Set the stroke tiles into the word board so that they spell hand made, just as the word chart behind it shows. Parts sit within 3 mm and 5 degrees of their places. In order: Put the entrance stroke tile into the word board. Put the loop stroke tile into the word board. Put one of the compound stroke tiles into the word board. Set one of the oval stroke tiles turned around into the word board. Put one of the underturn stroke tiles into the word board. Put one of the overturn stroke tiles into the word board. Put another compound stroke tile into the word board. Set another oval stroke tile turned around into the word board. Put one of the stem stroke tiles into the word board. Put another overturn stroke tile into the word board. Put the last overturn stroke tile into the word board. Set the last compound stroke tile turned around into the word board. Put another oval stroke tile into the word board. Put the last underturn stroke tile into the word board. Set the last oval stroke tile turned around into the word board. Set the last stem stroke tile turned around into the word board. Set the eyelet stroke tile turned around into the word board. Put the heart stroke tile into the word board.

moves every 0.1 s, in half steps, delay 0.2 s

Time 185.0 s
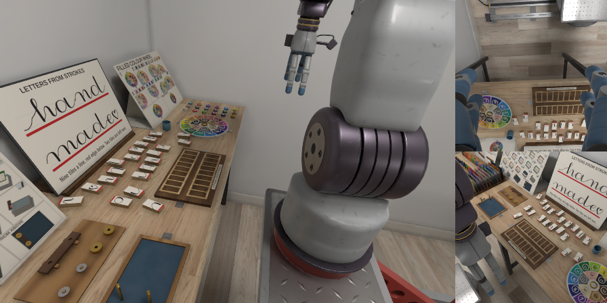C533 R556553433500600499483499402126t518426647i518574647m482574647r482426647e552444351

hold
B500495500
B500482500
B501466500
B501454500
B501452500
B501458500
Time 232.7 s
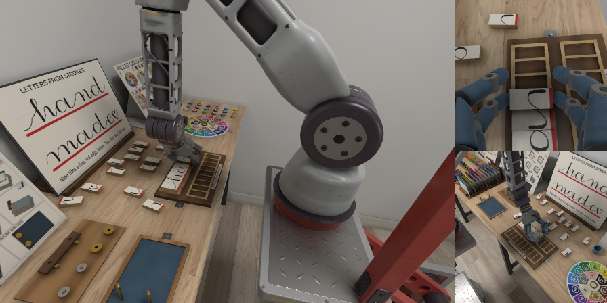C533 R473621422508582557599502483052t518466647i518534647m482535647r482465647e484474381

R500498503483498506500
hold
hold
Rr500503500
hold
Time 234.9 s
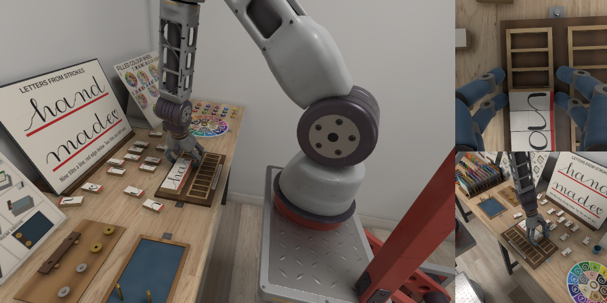C533 R473626422507591541599500484061t518461647i518539647m482538646r482461647e486476386

R497496489544500495500m500501501
R497496489544500495500t500502500i500498500m500498500r500502500
R498498493528500496500t500505500i500495500m500495500r500505500
R500498497511500497500m500495500
Ri500497500m500495500
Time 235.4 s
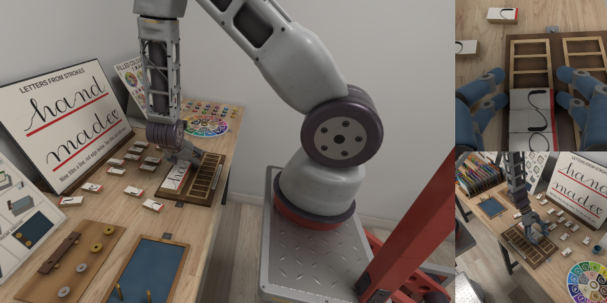C533 R473625421511573567599500484058t518463647i518537647m482539647r482462647e474484376

Rt500506499i500491499m500491499r500509499
Rt500500499i500499500m500498500r500501500
Rt500499500i500501500m500499500
hold
R500498500
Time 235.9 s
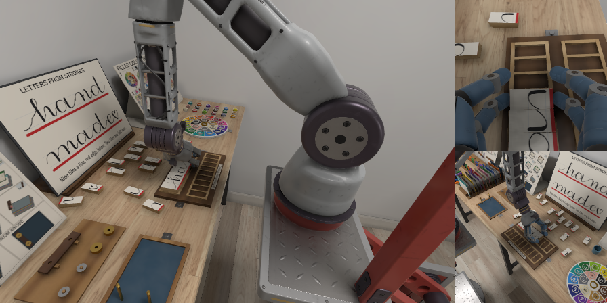C533 R473624421511572568599500484049t518467646i518532647m482535647r482465647e473484375

R501488501497500503500r500501500
R500478503492500503500m500498500
R500476508473498508500r500502500
R502484513455498513500
R505488513457498514500
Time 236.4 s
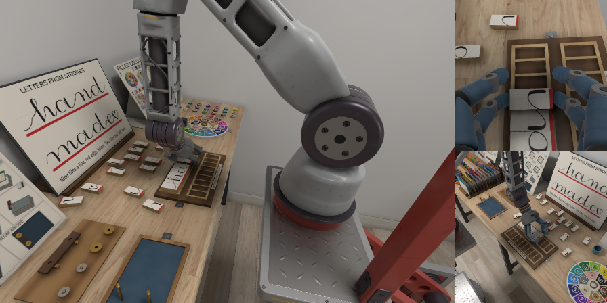C533 R473621422509579561599501484052t518466647i518534647m482535647r482465647e480478378

R500492508469498512500m500498499
R499496504483498506500r500502499
hold
hold
Rr500503500
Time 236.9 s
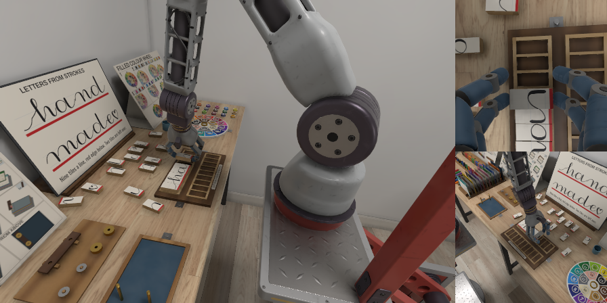C533 R473620423501591541599505485052t518466647i518534647m482535646r482465646e491470385

R500502500m500497500
R501510499
R500520497
R500522497500502500500
R500518497
R503512500
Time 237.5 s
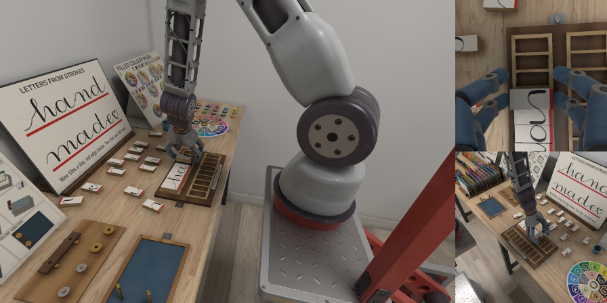C533 R473623422502591541599505484052t518466647i518534647m482535646r482465647e489473386

R504506504
R502504504500500494500
R496506502498500490500t500498500i500502500m500499500r500501500
R497508497498500490500t500495500i500505500m500503500r500498500
R498506496m500504500r500497500
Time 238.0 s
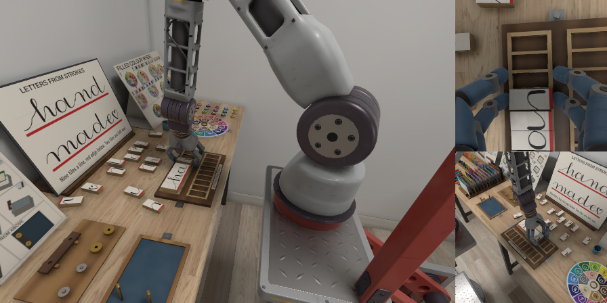C533 R473625423504591541599503484052t518466647i518534647m482534646r482465647e487475387

Rm500504500
Rm500503500r500497500
Rm500503500
hold
R500500500r500498500
R500490500
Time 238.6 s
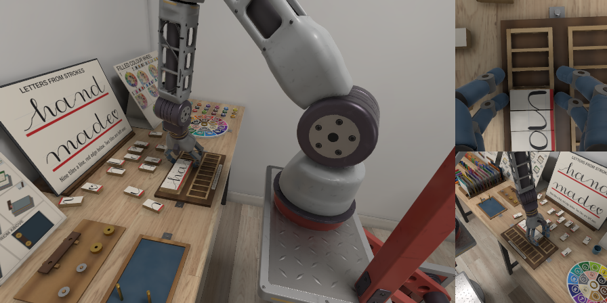C533 R473626422507591540599499484061t518461647i518539647m482539646r482462647e486476387

R499478501
R487466502m500499500
R472462504503500500500r500501500
R446468507506500500500
R427482508506502500500
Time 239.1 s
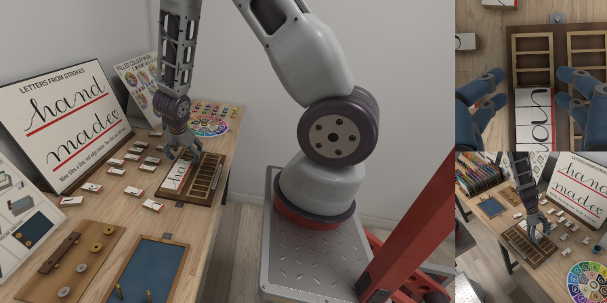C533 R470620423507591541599500484061t518461647i518539647m482540646r482460647e489471384

R415496508507502498500
R415504508507502498500
R424514508507502498500
R441518507
R460520504503500500500
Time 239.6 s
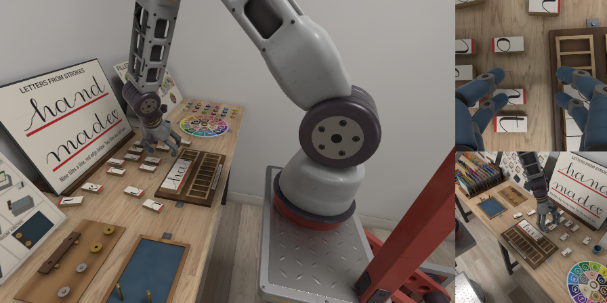C533 R450619425509588546598499482061t518461647i518539647m482539646r482461647e481477379

R477516503
R490512502501500501500
hold
hold
hold
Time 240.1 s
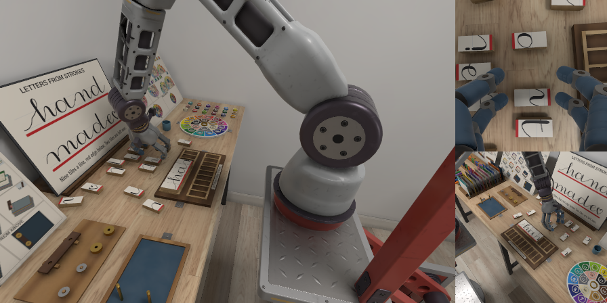C533 R444622426509588547598500482061t518461647i518539647m482539646r482461647e477482379

R501520499
R504538498t500502500i500498500m500498500r500502500
R504536498t500505500i500496500m500495500r500505500
R503518500t500510498i500486498m500486498r500514498
R500508500t500501500i500499500m500499500r500501500
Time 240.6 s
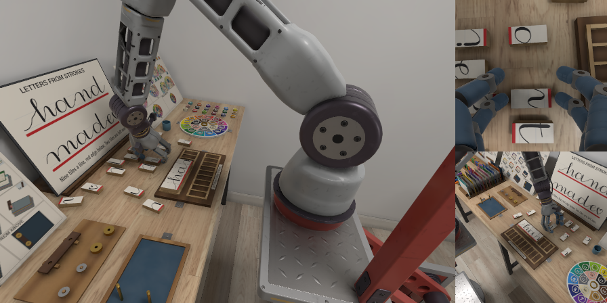C533 R445628426509588547598500482058t518463647i518537647m482538646r482462647e474486381

R500502500500498500500t500502500i500497500m500496500r500504500
R500502500t500498501i500504501m500500501r500500501
R500500500r500501500
R500490500
R501478501m500499500
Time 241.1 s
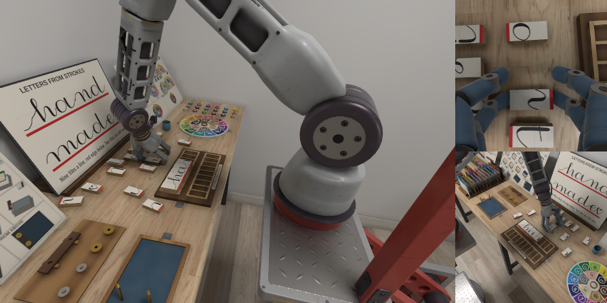C533 R445629426509588547598500483051t518466647i518533647m482535647r482465647e474487381

R510462501m500498500
R524454504499500501500
R548454507496500504500
R572464511495498506500m500498500r500502500
R588478512495498506500
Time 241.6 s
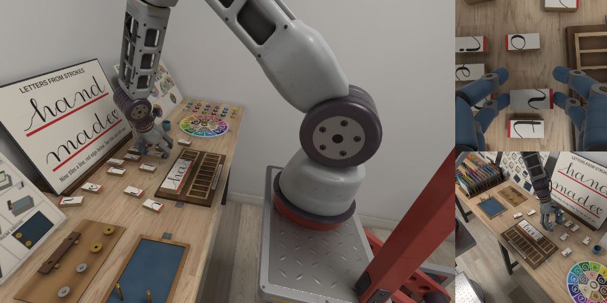C533 R450619426507588546598501483051t518466647i518534647m482535647r482465647e481478380

R591492512493498504500
R581504510494498503500m500497499
R567512508494498503500
R543516504
R526516505r500503500
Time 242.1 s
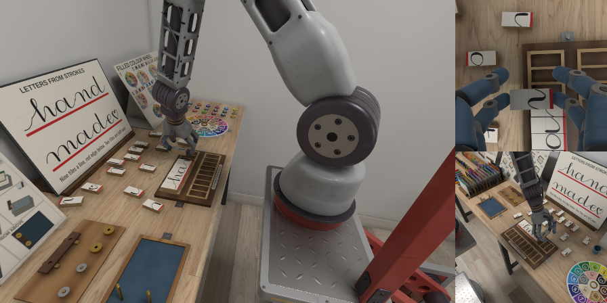C533 R471618429502591542599505485052t518466647i518534647m482534647r482465647e493470387

R510512501500500500500
hold
Rr500503499
hold
Rr500503499
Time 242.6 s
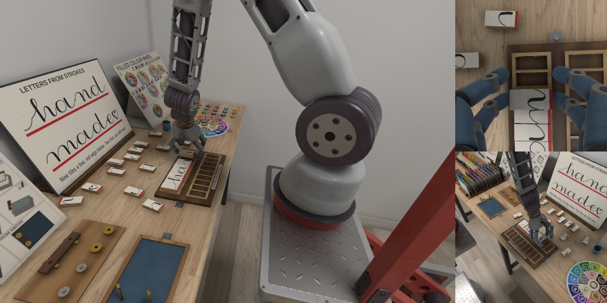C533 R475620429502591541599505485052t518466647i518534647m482534646r482465647e493471389

R500508500
R497518500
R496522499
R499518499r500503500
R503510500m500497500
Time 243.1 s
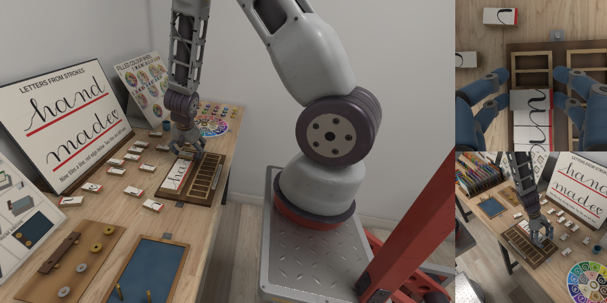C533 R474623429502591541599505485052t518466647i518534647m482535646r482465646e491473391

R506506503
R502504504500500494500r500504500
R497506503498500490500t500498500i500502500m500498500r500502500
R496508499497500492500t500494500i500505500m500503500r500498500
R498506496t500493500i500506500m500505500r500496500
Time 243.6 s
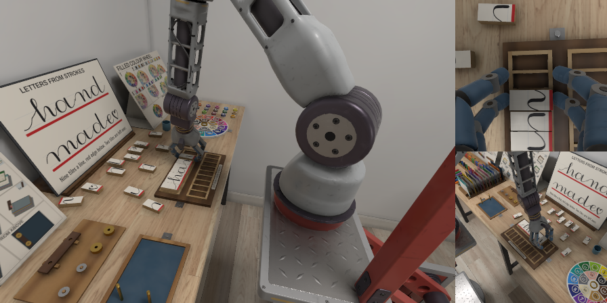C533 R474625430505591541599501485052t518466647i518534647m482535647r482465647e489475391

Rt500495500i500505500m500506500r500495500
Rr500495500
Rr500497500
hold
R500498500
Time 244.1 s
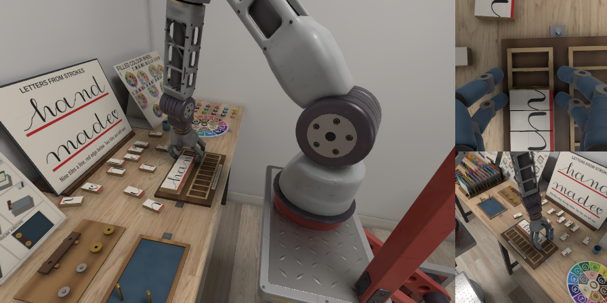C533 R474626429506592540599500485065t518459647i518540647m482540647r482460647e489476391

R500488500
R499476501
R486466509503500500500
R472462521
R450470535504500498500
R432484549507500498500
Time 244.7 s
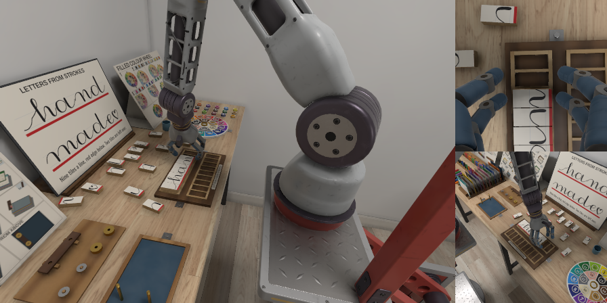C533 R472620430506591541599500485065t518459647i518540647m482541647r482459647e492472389

R424498555507498498500
R427504554507498498500
R433514547506500500500
R444520538507500501500
R464520526
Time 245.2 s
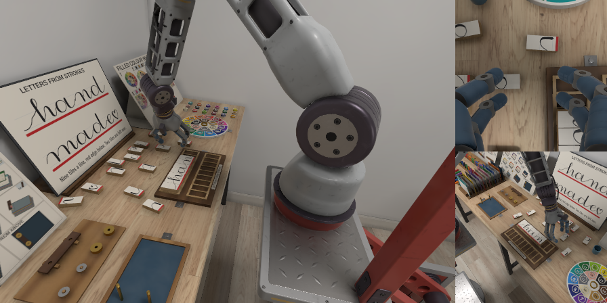C533 R455618444508589546599499485065t518459647i518540647m482541647r482459647e485479391

R479518513
R492510506
hold
hold
hold
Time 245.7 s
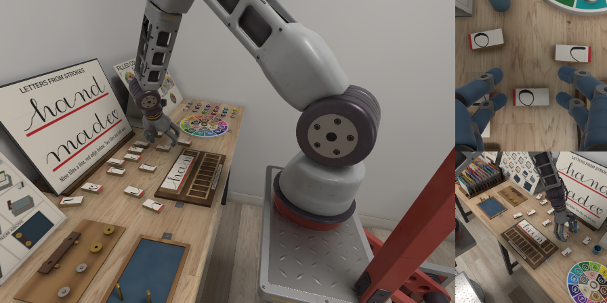C533 R448622449507588548599500485065t518459647i518540647m482541647r482459647e482484393

R500520500
R497538500t500502500i500498500m500498500r500502500
R497536500t500505500i500495500m500495500r500505500
R500520500
Rt500505500i500496500m500495500r500505500
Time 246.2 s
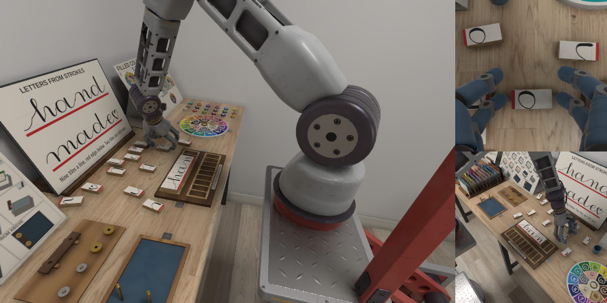C533 R447628449507588548599500485061t518461647i518539647m482539647r482461647e479489395

Rt500509499i500487498m500487498r500513498
R500502500t500519496i500473493m500473493r500527493
R500500500t500499500i500501500m500499500r500501500
R500488500r500499500
R501474499500506500500
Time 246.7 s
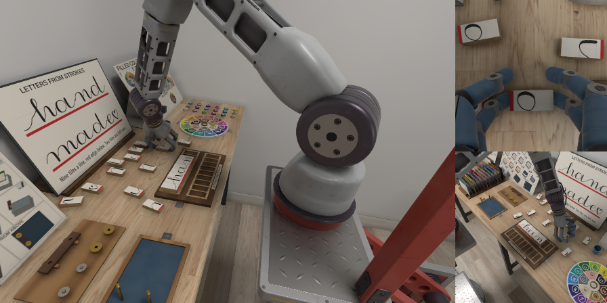C533 R448629449507588548599500485026t518476645i518519643m482534646r482467646e479489395

R508462497500524500500
R515462492501544499500
R524468489501566499500r500501500
R528476485500580497500
R529482484500588497500
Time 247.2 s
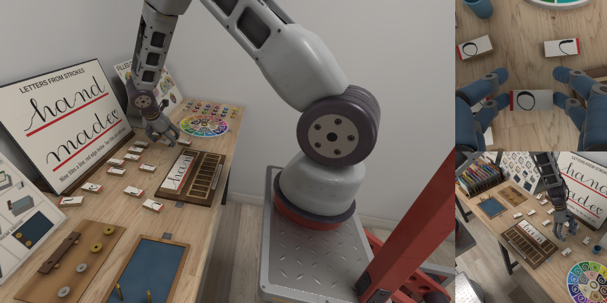C533 R451620447522587544590500456052t518466646i518534646m482535647r482465647e480486392

R529486484500590497500
R529490484498590496500r500502500
R529494484498588496500m500498500
R529496484498588496500
R529496484497588497500r500502500
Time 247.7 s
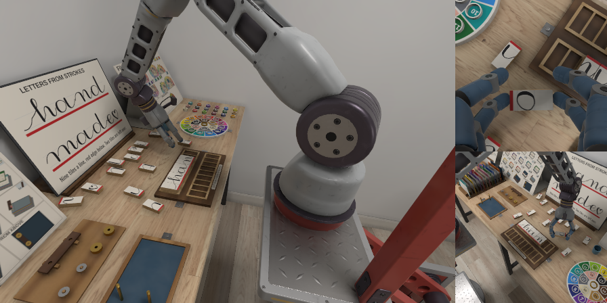C533 R460617442549586514530499405052t518466646i518534646m482535647r482465647e480491397

R526498484497588497500
R526498484497590497500m500498500
R525500485496590499500r500503500
R526500487496588499500
R526504487496588499500
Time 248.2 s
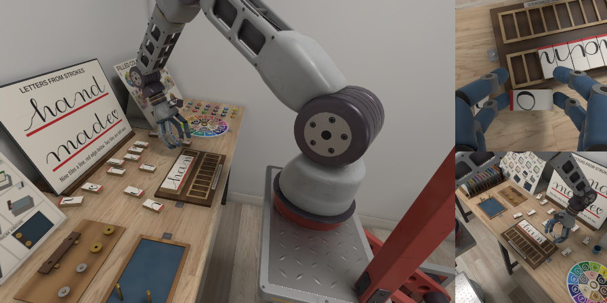C533 R466616436545585472450497413052t518466646i518534646m482535647r482465647e486494409

R525504485496588502500m500497499r500503499
R524504487496588502500
R525506488496586502500
R521508490496578502500m500497500
R518508492499566501500
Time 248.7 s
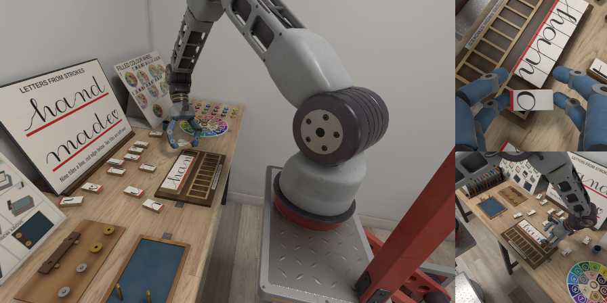C533 R472617431510583445403496476052t518466646i518534646m482535646r482466646e500490418

R513510495499546501500
R510510495499528501500
R503508497500514500500m500496500
hold
Rr500503500
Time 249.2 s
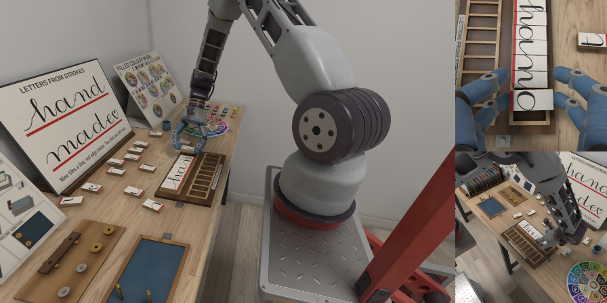C533 R474619429488583445401495515052t518466646i518534646m482535647r482466646e508487421

Rm500496499
R501502499
R500510497
R500516497499502501500
R500520497
R500518497
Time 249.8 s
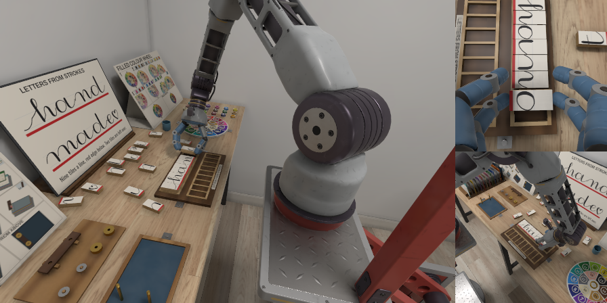C533 R474621429487583445401495515052t518466646i518534646m482534647r482465647e508488422

R501512499
R504504504501500499500r500504499
R503504503500500494500
R499506501498500490500t500498500i500502500m500499500r500502500
R496508499t500495500i500505500m500502500r500498500
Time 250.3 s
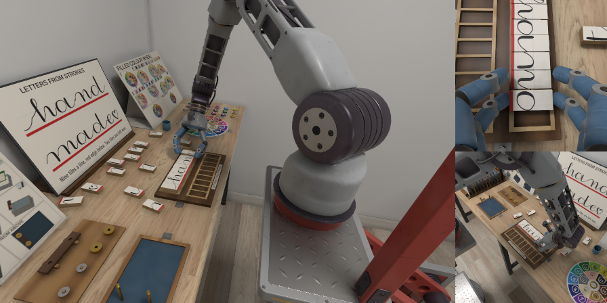C533 R474624429487583445401495516052t518466646i518534646m482535646r482466646e507490423

R497506497500500497500m500503500r500497500
Rr500497500
Rm500503500r500497500
hold
Rr500498500
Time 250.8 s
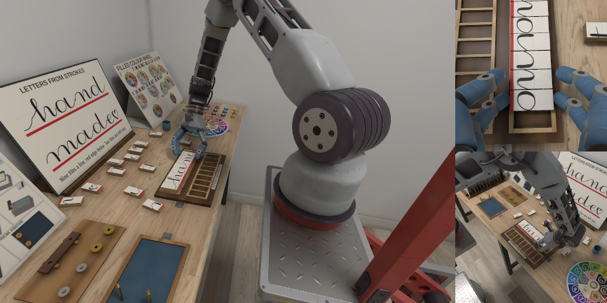C533 R474625429491583444401500516062t518461646i518539646m482538647r482462646e505491423

R500498500
R500486500
R496474499
R476466494
R452466487503500500500
R424472478
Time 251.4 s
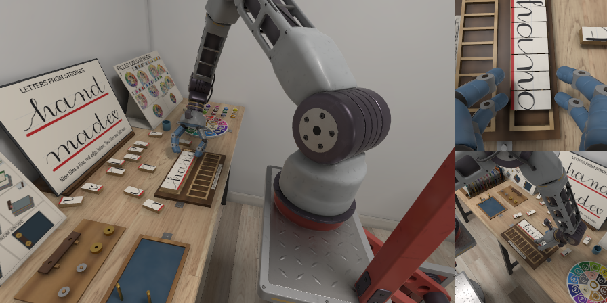C533 R472621428491583445401500516062t518461646i518539646m482539647r482461646e505488421

R406482474504498498500
R395492472
R393496470503500500500
R396502470504502501500
R396504470504500501500
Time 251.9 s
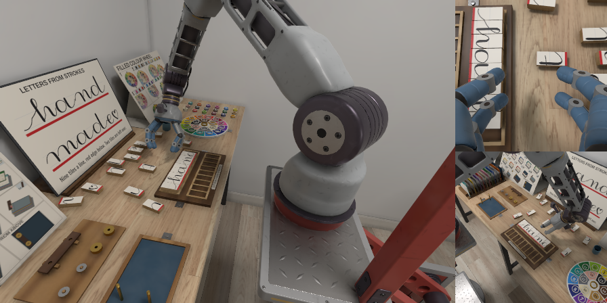C533 R448616422492585447401501515062t518461646i518539646m482539647r482461646e493489411

R396508470504500501500
R397512472504500501500
R410514476504502501500
R424516481503502500500
R447516486
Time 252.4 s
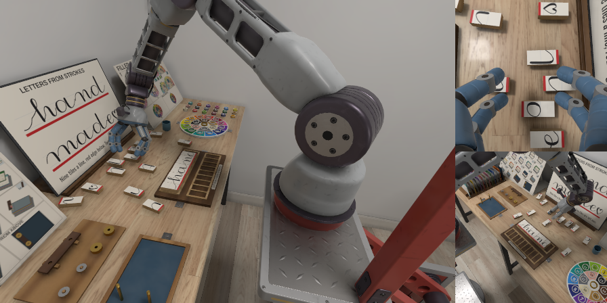C533 R421619414493587451401500515062t518461646i518539646m482539647r482461646e479498404

R467516491501500501500
R486508498
R496504499
hold
hold
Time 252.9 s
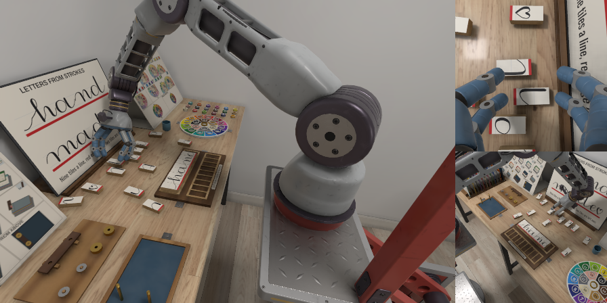C533 R413622412492587452401500515062t518461646i518539646m482539647r482461646e475503402

R503520500
R504540498500498500500t500502500i500498500m500498500r500502500
R503538497t500505500i500495500m500495500r500505500
R501522499t500510499i500486498m500486498r500514498
Rt500501500i500499500m500499500r500501500
R500504500t500502500i500497500m500496500r500504500
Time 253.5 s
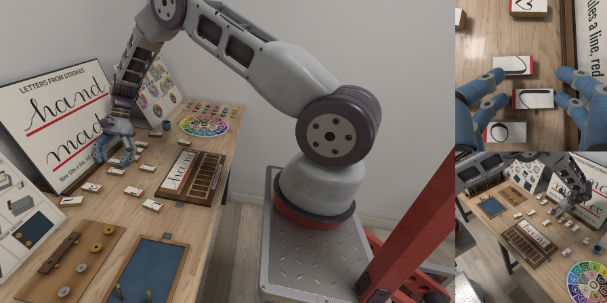C533 R413628412493587452401500514056t518464647i518536646m482536647r482464646e473508403

Rt500498500i500504501m500500501r500500501
R500500500
R500488500t500499500m500499500
R504472501r500501500
R523460508
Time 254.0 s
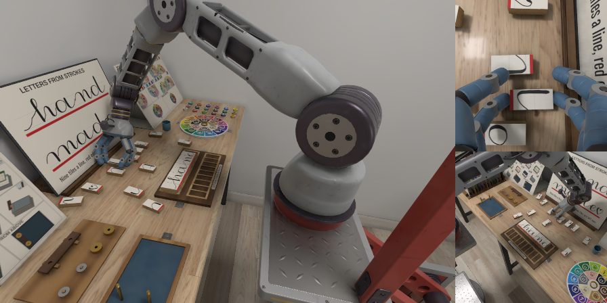C533 R413628412493587452401500514051t518466646i518534646m482535647r482465647e474507403

R546456519499500501500
R574462529497500503500
R594470537496500502500m500498499r500502499
R604478541496500502500
R607486541496500502500
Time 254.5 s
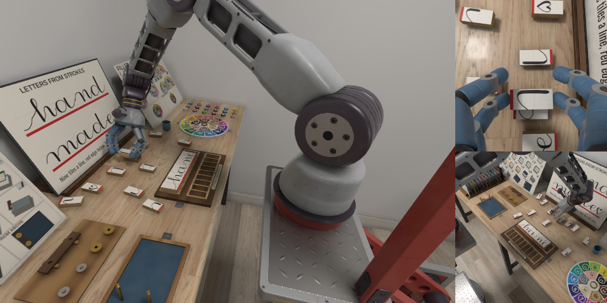C533 R428618418491587451401498515052t518466646i518534646m482535647r482465647e483495406

R609492542496500502500m500498500r500502500
R609498542496500502500
R609502542496500502500r500503500
R606504539496498502500r500503500
R594508537496498502500m500497500
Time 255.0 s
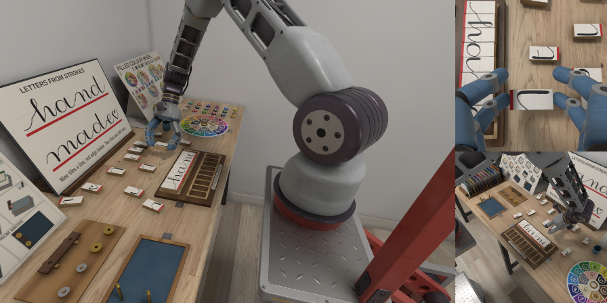C533 R457616429488584447401496516052t518466646i518534646m482535646r482465646e500488416

R579512530
R554514521499500501500
R533512512r500503500
R514508505
R506504503
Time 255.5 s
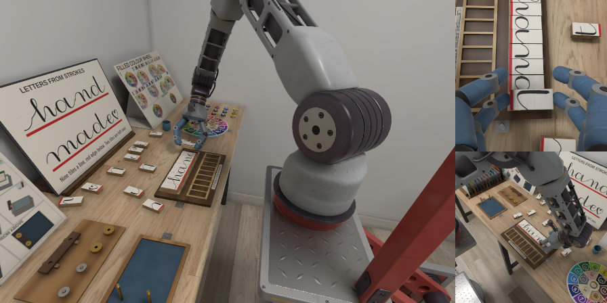C533 R475619435487583445401494515052t518466646i518534646m482535647r482465647e510488423

hold
Rm500497500
hold
R497508500
R496518502m500496499
R497522500
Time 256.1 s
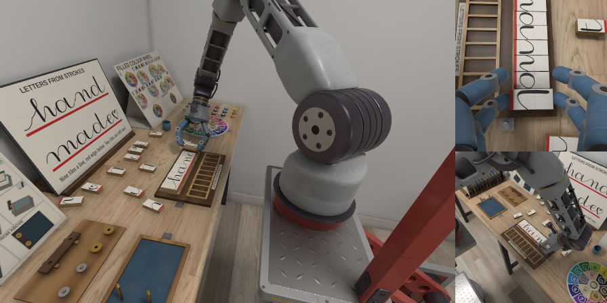C533 R475620436487583445401494515052t518466646i518534646m482535647r482465647e510489424

R500518497r500504499
R503512500
R504506504
R502504504500500494500
R496506502500500489500t500498500i500502500m500498500r500501500
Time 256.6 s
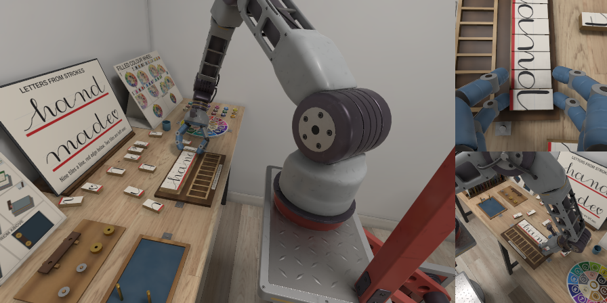C533 R476624436487583445401494515052t518466646i518534646m482535646r482466646e509492425

R496508499t500494500i500506500m500502500r500497500
R498506496i500507500m500504500r500495500
R500502497499500499500i500505500m500505500r500494500
Rm500504500
hold
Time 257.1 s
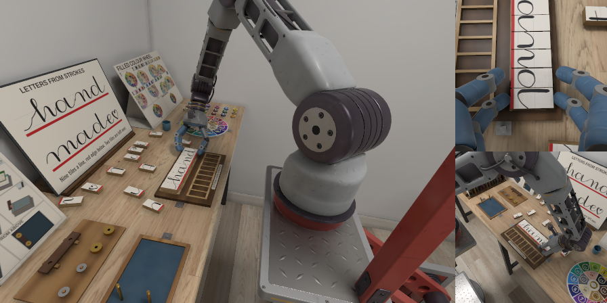C533 R475625436492583445401500515063t518460646i518540646m482538646r482462646e507494425

hold
R500488500
R499474501
R493464513501502501500
R487462529503504500500
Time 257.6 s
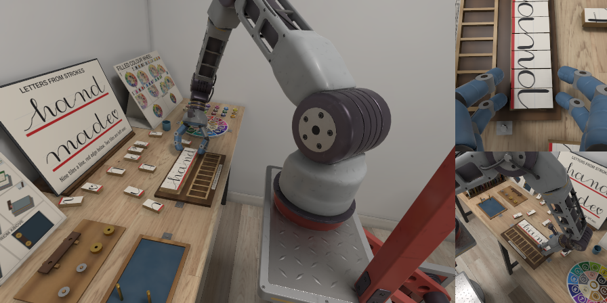C533 R475623436492583445401500515064t518460646i518540646m482540646r482459646e507492425

R475472553507508498500
R465490572510510498500
R465510572510510498500
R472520559507508498500
R481524537
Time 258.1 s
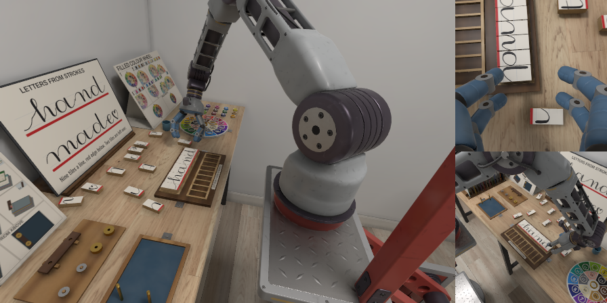C533 R468618450489586451402500522064t518460646i518540646m482540646r482459646e507494426

R489522520503502500500
R496514507
R500504503
hold
R500500500
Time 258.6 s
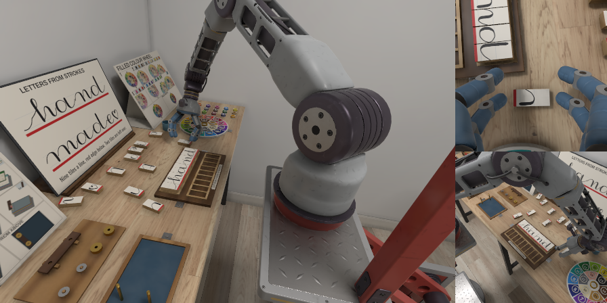C533 R466622456489587453403500524064t518460646i518540646m482540646r482459646e506499428

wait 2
R500520500
R500538500t500502500i500498500m500498500r500502500
R500536500t500505500i500495500m500495500r500505500
R500518500
R499508501t500504500i500495500m500495500r500505500
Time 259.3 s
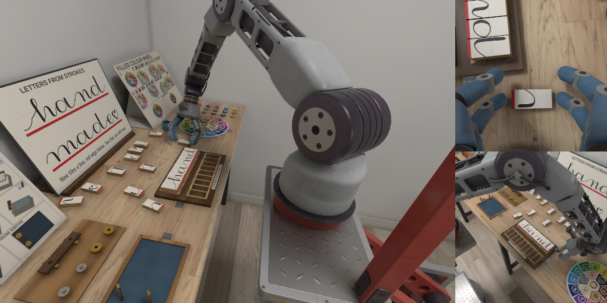C533 R466628456489587453403500524061t518462646i518539646m482539646r482461646e505503430

Rt500509499i500487498m500487498r500513498
Rt500518496i500474493m500474493r500527493
R500500500t500499500i500501500m500500501r500501500
R501488499i500509502
R501474496m500501501
